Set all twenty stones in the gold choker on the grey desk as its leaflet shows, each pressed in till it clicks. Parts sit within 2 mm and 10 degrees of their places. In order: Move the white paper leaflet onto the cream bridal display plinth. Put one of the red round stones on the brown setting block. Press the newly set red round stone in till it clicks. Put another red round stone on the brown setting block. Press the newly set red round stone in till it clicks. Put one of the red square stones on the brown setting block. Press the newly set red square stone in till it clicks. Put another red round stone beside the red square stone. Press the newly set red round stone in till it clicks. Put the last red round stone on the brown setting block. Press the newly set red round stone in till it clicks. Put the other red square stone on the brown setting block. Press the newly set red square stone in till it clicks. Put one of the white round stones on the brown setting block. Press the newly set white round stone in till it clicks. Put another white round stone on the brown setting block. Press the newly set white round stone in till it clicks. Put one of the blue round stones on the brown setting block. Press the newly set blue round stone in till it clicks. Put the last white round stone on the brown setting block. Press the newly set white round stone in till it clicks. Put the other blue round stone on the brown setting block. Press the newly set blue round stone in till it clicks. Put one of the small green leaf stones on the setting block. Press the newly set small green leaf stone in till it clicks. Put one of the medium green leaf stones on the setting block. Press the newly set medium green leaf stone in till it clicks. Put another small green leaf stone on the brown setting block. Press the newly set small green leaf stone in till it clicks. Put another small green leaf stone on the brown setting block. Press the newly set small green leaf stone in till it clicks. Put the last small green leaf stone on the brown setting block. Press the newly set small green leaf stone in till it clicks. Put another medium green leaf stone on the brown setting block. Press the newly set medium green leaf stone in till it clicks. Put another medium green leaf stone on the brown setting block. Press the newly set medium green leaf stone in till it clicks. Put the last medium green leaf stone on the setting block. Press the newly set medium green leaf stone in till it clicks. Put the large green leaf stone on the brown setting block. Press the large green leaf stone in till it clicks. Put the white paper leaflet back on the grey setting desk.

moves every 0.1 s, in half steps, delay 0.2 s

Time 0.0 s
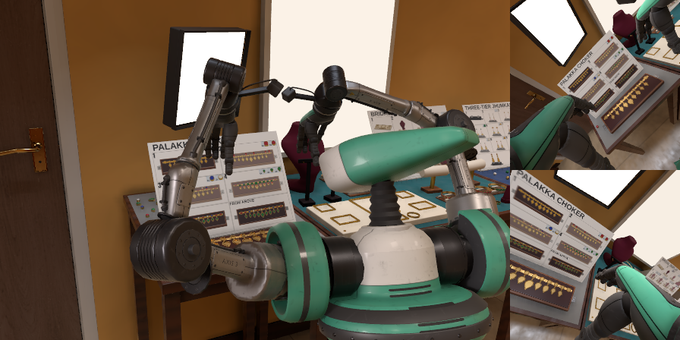C518 R539581530499600500478500598096t515488623i521606624m504606625r487607622l472604602e623564522 L488574487500600500521501402096t515512623i521394624m504394625r487393622l472396602e473584405

hold
R500494497 L500494497
R502482496e497488500 L500482494e484490506
R502466493503500500500e497474497 L502468493501500502500e477476507
R502452493e499460493 L502456493503500500500e476460503
R502446493e499454490 L502448493e484450500
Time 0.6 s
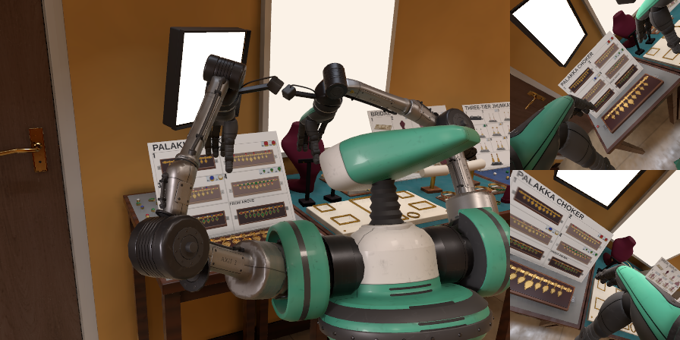C518 R539577530499600501478499598096t515488623i521606624m504606625r487607622l472604602e623562521 L488570486500600501521501402096t515512623i521394624m504394625r487393622l472396602e471581405

R500442497e499450487 L500442497e490442498
R500450500e502452487 L500450500e492444497
R500458500e504454489 L501456502e492448494
R500460500e505456490 L501458502e493450492
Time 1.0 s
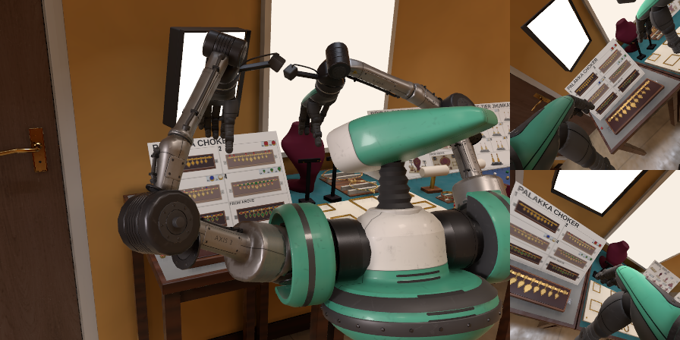C518 R539567528499600501478498598096t515488623i521606624m504606625r487607622l472604602e622554519 L488560485500600502521502402096t515512623i521394624m504394625r487393622l472396602e469573405

R500458500e504456489 L498458501e495450494
R501458502e504456489 L500458500e495450494
R500456503e504456489 L501456502e496448493
R500458503e504456489 L500456503e496448493
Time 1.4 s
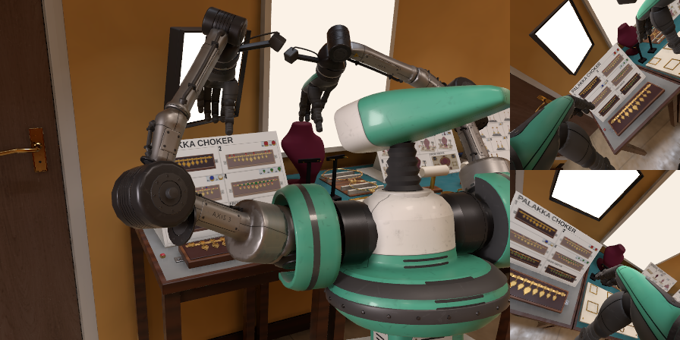C518 R539557528499600501478499598096t515488623i521606624m504606625r487607622l472604602e623543516 L488550485500600501521501402096t515512623i521394624m504394625r487393622l472396602e468559404

R500460503e504456489 L500458503e496450495
R500460503e502458490 L500458503e496450495
R500458503e502458490 L500458503e496450495
R500464503e502460493 L498462504e495452497
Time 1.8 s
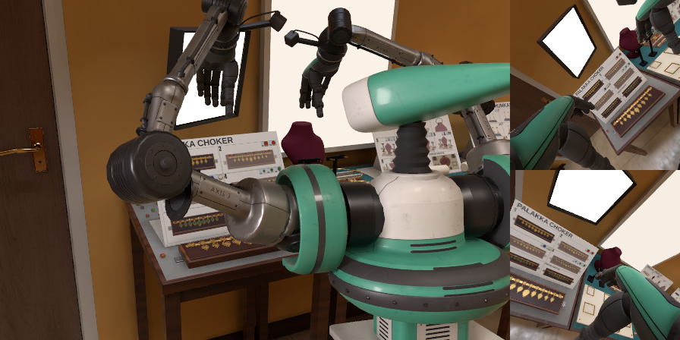C518 R539549529499600501478499598096t515488623i521606624m504606625r487607622l472604602e624534514 L488541485500600501521501402096t515512623i521394624m504394625r487393622l472396602e467548402

R500474503498500501500e505464496 L498472504498500501500e490460498
R498486504e502478499 L498486504e491476502
L501496504e494492505
R501502504499500498500 L500502503499500498500
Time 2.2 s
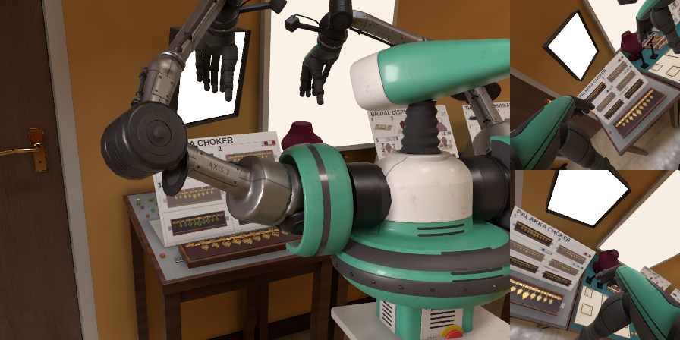C518 R539543529499600501478499597096t515488623i521606624m504606625r487607622l472604602e624526513 L488535486499600501521501402096t515512623i521394624m504394625r487393622l472396602e466540402

R501498502
hold
hold
E493503
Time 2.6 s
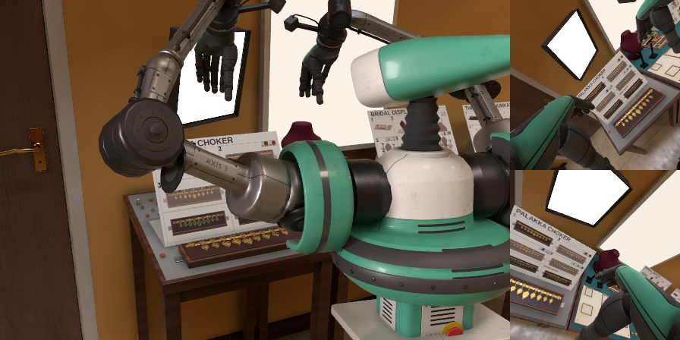C518 R539544530499600500478500598096t515488623i521606624m504606625r487607622l472604602e624527513 L488536487500600500521500402096t515512623i521394624m504394625r487393622l472396602e465541403

E471515
E440530
E412544
L500498500 E401550
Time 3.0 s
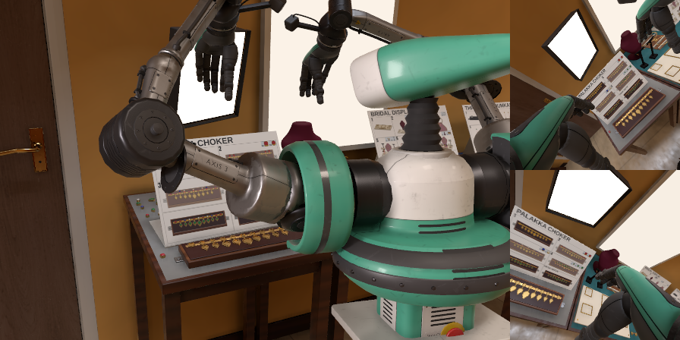C518 R539543530499600500478500598096t515488623i521606624m504606625r487607622l472604602e624527513 L488536486500600500521500402096t515512623i521394624m504394625r487393622l472396602e465540403

E411544
E441530
hold
hold
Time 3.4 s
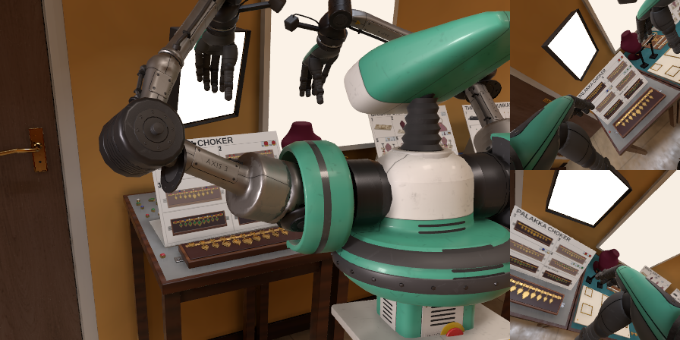C518 R539543530499600500478500598096t515488623i521606624m504606625r487607622l472604602e624527513 L488536486500600500521500402096t515512623i521394624m504394625r487393622l472396602e465540403

hold
hold
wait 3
B504503504
B512509510
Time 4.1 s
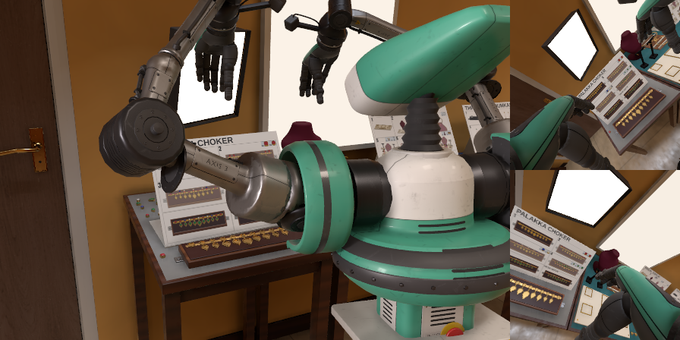C518 R539543530499600500478500598096t515488623i521606624m504606625r487607622l472604602e624527513 L488536486500600500521500402096t515512623i521394624m504394625r487393622l472396602e465540403

B521517517
B528523523
B534528528
B538530531
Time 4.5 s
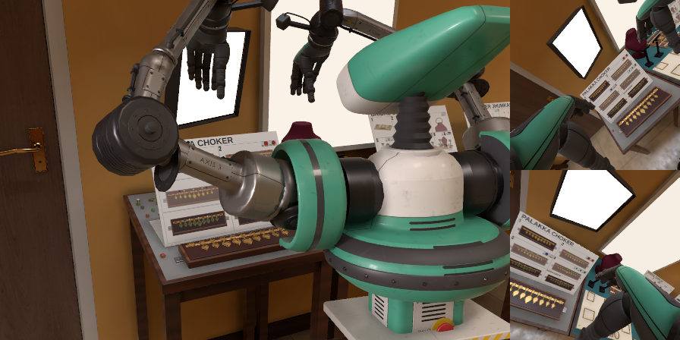C518 R528543534499600500474499596096t515488623i521606624m504606625r487607622l472604602e613527521 L479535488499600500525500403096t515512623i521394624m504394625r487393622l472396602e459540403

B539531533
B537531532
B534529530
B530524525
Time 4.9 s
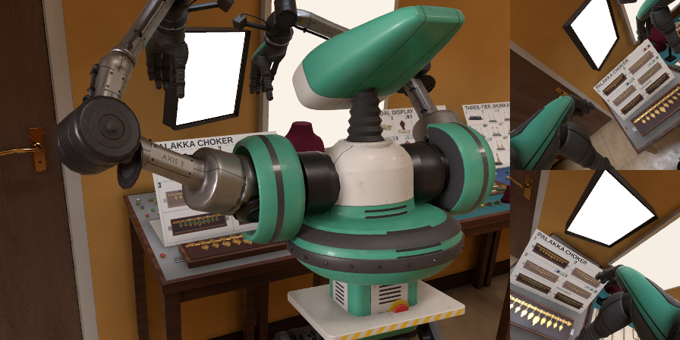C518 R505543540499600500466500594096t515488623i521606624m504606625r487607622l472604602e595527532 L460536491500600500533500406096t515512623i521394624m504394625r487393622l472396602e450540405

B524518520
B515512512
hold
hold
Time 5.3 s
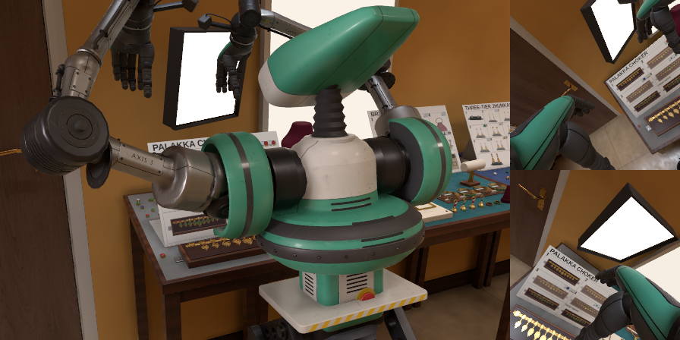C518 R485544544500600500460500592096t515488623i521606624m504606625r487607622l472604602e575527543 L443536492500600500539500408096t515512623i521394624m504394625r487393622l472396602e439540405

hold
hold
hold
hold
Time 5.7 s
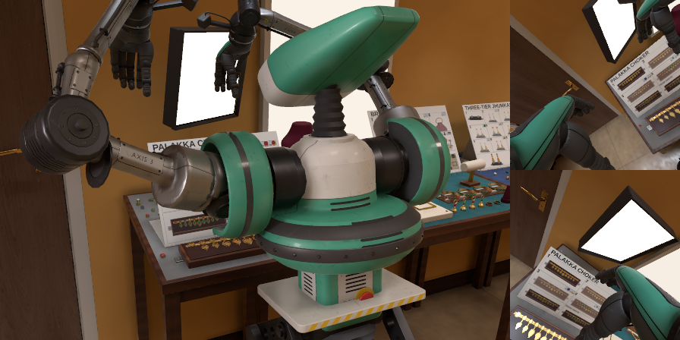C518 R486543543499600500459500591096t515488623i521606624m504606625r487607622l472604602e572527544 L444535491500600500540500408096t515512623i521394624m504394625r487393622l472396602e438540405

hold
hold
hold
hold
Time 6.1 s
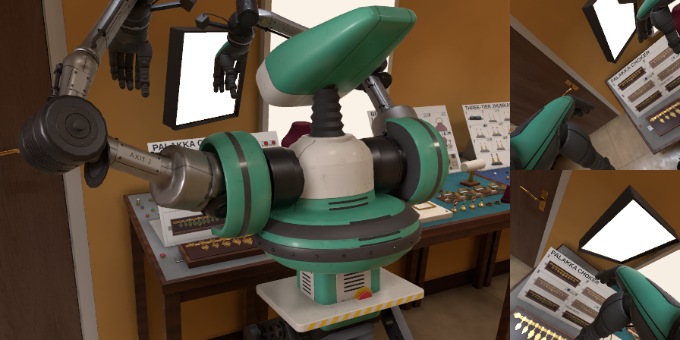C518 R485543544499600500459500591096t515488623i521606624m504606625r487607622l472604602e572527544 L443536491500600500540500408096t515512623i521394624m504394625r487393622l472396602e438540405

R499502502
R497508512t500506501i500494501m500494500r500494500l500496502e505496499
R497516524498498499500t500511501i500489501m500488500r500488500l500491504e510496499
R494532545494496499500t500511501i500488501m500488500r500488500e508508510
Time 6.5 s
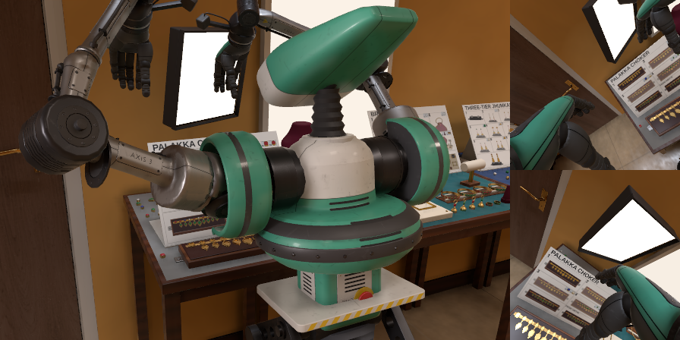C518 R485543544499600500459500591096t515488623i521605624m504606625r487607622l472604602e572527544 L443536491500600500540500408096t515512623i521394624m504394625r487393622l472396602e438540405

R487550567492494498500t500512500i500488500m500488500r500488500
R484562584492494498500t500512500i500489500m500488500r500488500l501494503
R483568593493494496500t500512500i500489500m500488500r500488500l501490503
R483568593493492496500t500513500i500489500m500488500r500488500l501485502
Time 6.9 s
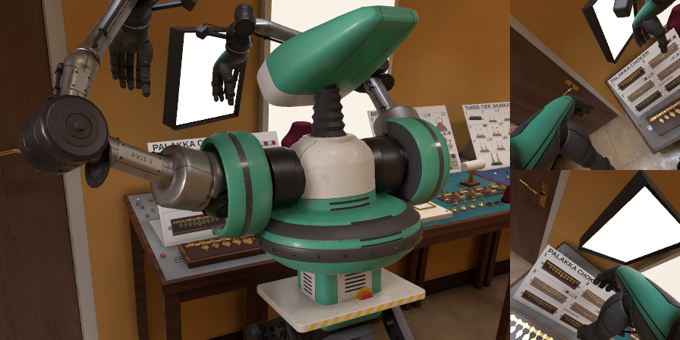C518 R482553557502600495456505590068t515505624i521588626m504589625r488589622l472595607e573531547 L444536491500600500540500408096t515512623i521394624m504394625r487393622l472396602e438540405

R483568593493492496500t500511500i500489500m500488500r500488500l500486501
R483568590492492498500t500509500i500495500m500495500r500495500l500490500
R483568590492494498500t500502500i500495500m500495500r500495500
R483564586493494496500t500502500r500498500l500497500
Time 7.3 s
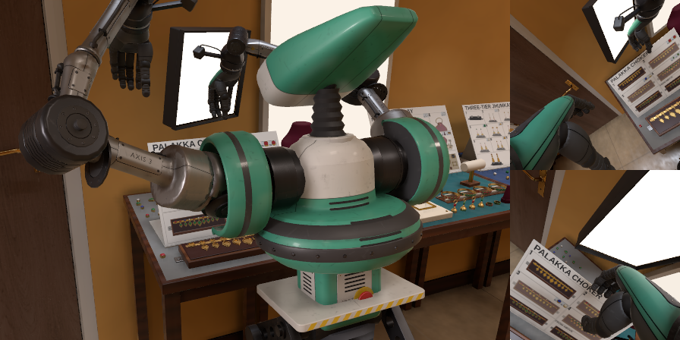C518 R479565573505599491452511587043t515517624i521576626m504576625r488576622l473579609e571538551 L444536491500600500540500408096t515512623i521394624m504394625r487393622l472396602e438540405

R486556578495494497500m500498500
R489542557497496498500t500509498i500494499m500497499
R493526535498498499500t500501500i500499500m500499500
R496510514i500501500
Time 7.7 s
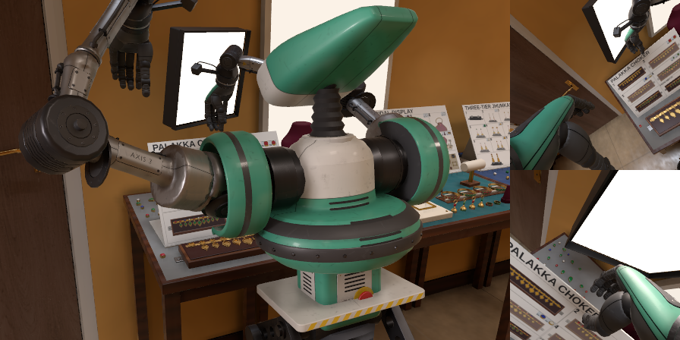C518 R475579591509598485449518584035t515522624i521571625m504572625r488573622l473575609e562548552 L443536491500600500540500408096t515512623i521394624m504394625r487393622l472396602e438540405

R500502504t500497501m500501500
hold
hold
R500498500
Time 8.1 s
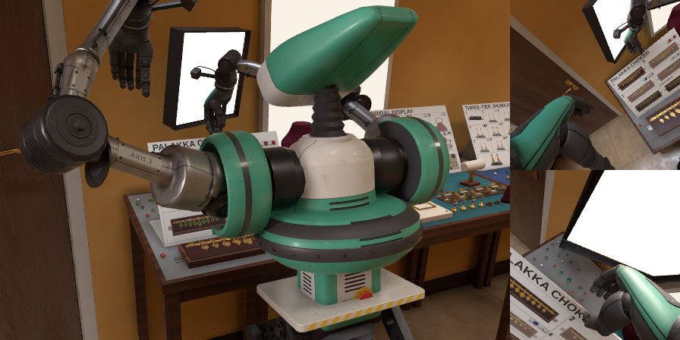C518 R474580593510598485448518584036t515521624i521572625m504572625r488573622l473575609e561549552 L444536491500600500540500408096t515512623i521394624m504394625r487393622l472396602e438540405

Li499500500m500507500r500502500
Li497500500m500533494r500520501l501508504
Li495500500m501555473r501551487l503537506
Li495500500m502551457r502562458l507561486
Lm502528461r502542447l506554460
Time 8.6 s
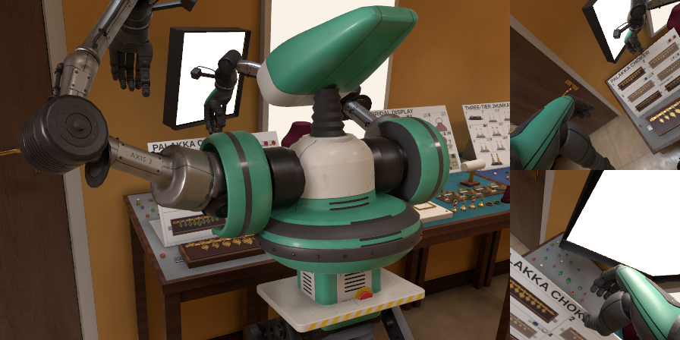C518 R474580593509598485448518584036t515521624i521572625m504572625r488573622l473575609e561549552 L444536491500600500540500408092t515512623i519394624m504416623r488406623l472401605e438540405

Lr502516462l505527456
Lm501503491r501502486l501504474
Lm500501494r500500498l500500491
Lm500500496r500500498
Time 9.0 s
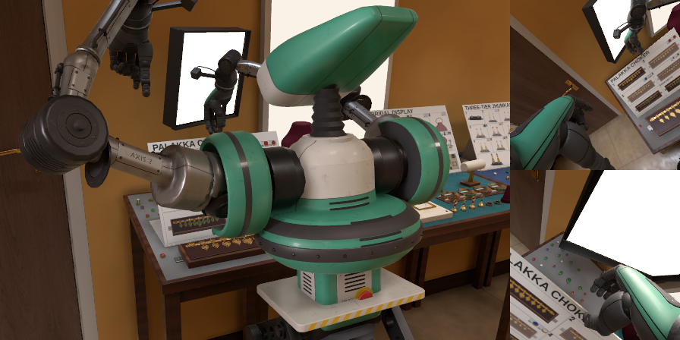C518 R474580593509598485448518584036t515521624i521572625m504572625r488573622l473575609e561549552 L444536491500600500540500408072t515512623i515395624m506456579r490461570l479462565e438540405

Ll500500498
Lr500500498l500500498
Lr500500498
Ll500500498
Lr500499499
hold
Ll500499499
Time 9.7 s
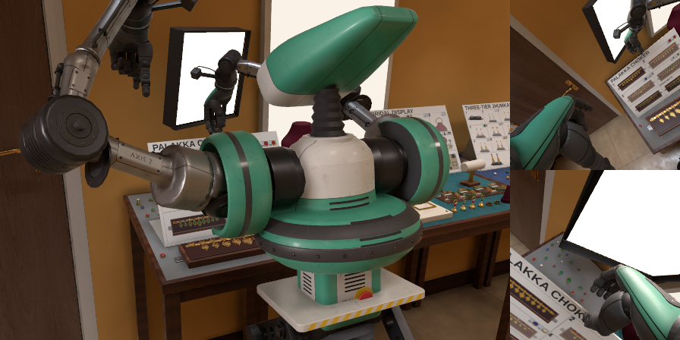C518 R474580593509598485448518584036t515521624i521572625m504572625r488573622l473575609e561549552 L444536491500600500540500408072t515512623i515395624m506457575r490460566l478461560e438540405

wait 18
R502504497
R502512492
R507522485
R510532480
R512536477
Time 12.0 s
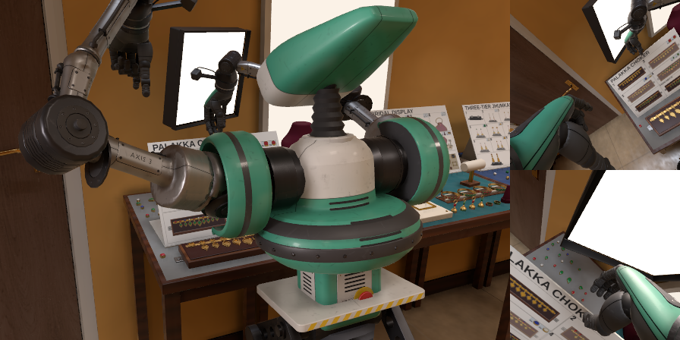C518 R474581592509598485448517584036t515521624i521572625m504572625r488573622l473575609e562549553 L444536491500600500540500408072t515512623i515395624m506457575r490460566l478461559e438540405

R511536478
R508526484
R505518489
hold
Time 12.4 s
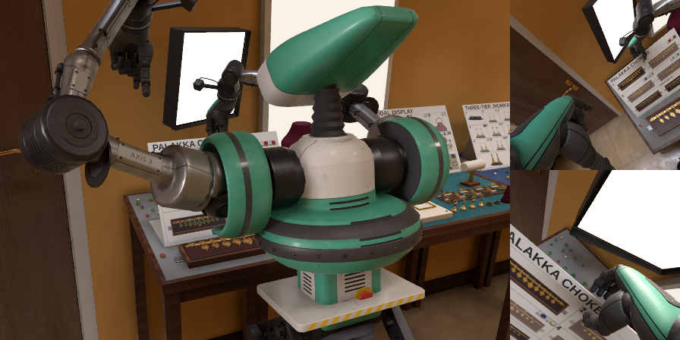C518 R477588588509599485448517584036t515521624i521572625m504572625r488573622l473575609e567551556 L444536491500600500540500408072t515512623i515395624m506457575r490460566l478461559e438540405

R501502498
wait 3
Rt500504500i500496500m500497500r500496500l500497500
Rt500506500i500495500m500496500r500495500l500495500
Ri500495500m500496500r500495500
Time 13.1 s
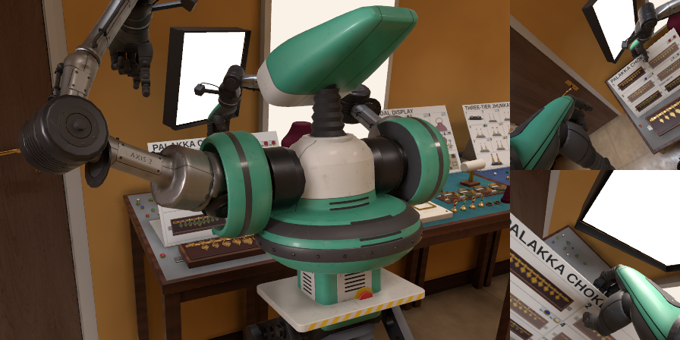C518 R477591587509598485448518584036t515521624i521572625m504572625r488573622l473575609e569552556 L444536491500600500540500408072t515512623i515395624m506457575r490460566l478461559e438540405

Rt500505500i500495500m500496500r500495500l500495500
Rt500504500i500495500m500496500r500495500l500495500
Rt500504500i500494500m500496500r500495500l500495500
Rt500504500i500494500m500496500r500495500l500495500
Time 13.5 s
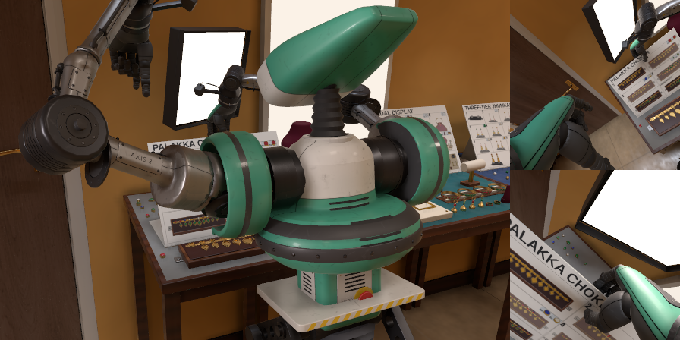C518 R477591587509598485448518584023t515528624i521566626m504567625r488566622l472569609e568552556 L444536491500600500540500408072t515512623i515395624m506457575r490460566l478461559e438540405

Rt500504500i500494500m500496500r500495500l500495500
Rt500504500i500494500m500496500r500495500l500495500
Rt500505500i500494500m500496500r500494500l500495500
Rt500505500i500494500m500496500r500494500l500495500
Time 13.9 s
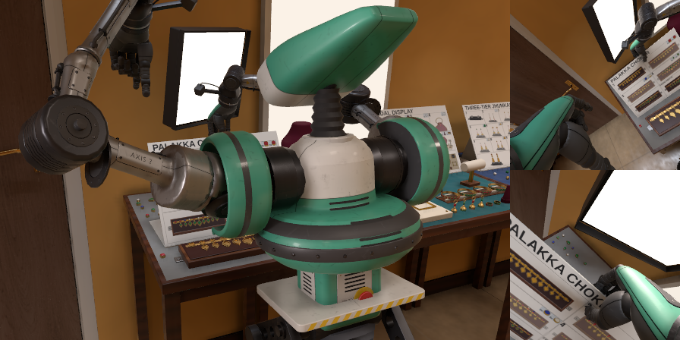C518 R477591587509598485448518584014t515532625i521559626m504563625r488561622l472563609e568552556 L444536491500600500540500408072t515512623i515395624m506457575r490460566l478461559e438540405

Rt499500500i500494500m500496501r500494500l500495500
R500500500t500499499m500496500r500495500l500495500
Ri500498499m500495500
Rm500494499
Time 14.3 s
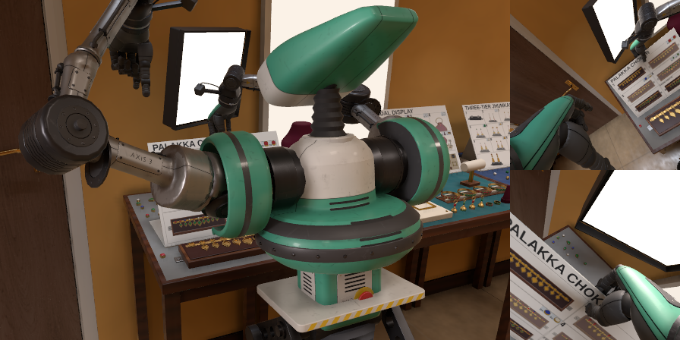C518 R477591587509598485448518584005t515535625i521553626m504558625r488554622l472557609e568552556 L444535491500600500540500408072t515512623i515395624m506457575r490460566l478461559e438540405

Rt500503500i500497499m500500499r500498500l501497500
Rt501515495i499491497m500499498r500496500l500496500
Rt503527490i498485494m500496498
R501498498t504533484i498481491m500493497l501497499
